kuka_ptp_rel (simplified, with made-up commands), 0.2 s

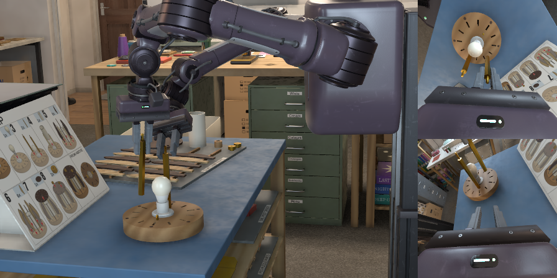R joints 92 66 -114 95 -35 46 -118, 490 -188 122, -2 82 -57, 94 -18 -28, 27. L joints 111 23 -106 97 -71 14 100, 504 31 189, 11 -13 -99, 91 42 4, 13. Torso joints 772. Base. Camera 171 1512 574, 12 -96 -24, -99 -11 -4

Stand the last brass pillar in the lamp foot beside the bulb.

L: PTP_REL {A1 4.37, A2 -0.01, A3 -5.40, A4 2.04, A5 0.51, A6 4.15, A7 17.89}
L: GRIP(0.1)
